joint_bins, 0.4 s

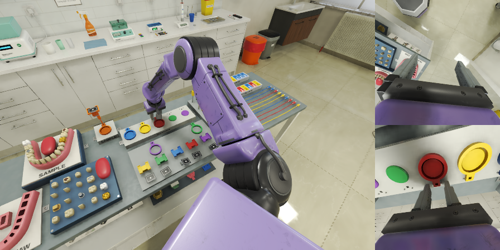R joints 124 25 -2 80 -16 -32 28, 601 -438 45, 25 -10 -96, 39 92 1, 34. L joints 161 -17 -50 107 52 -89 -29, 380 447 343, 0 0 -100, 0 100 0, 94. Torso joints 825. Base. Head -53 48. Camera 99 -63 649, 40 -53 -75, -80 -61 0

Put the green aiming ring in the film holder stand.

167 148 98 174 111 148 107 93 128 128 128 128 128 128 129 255 128 128 128 128 128 128
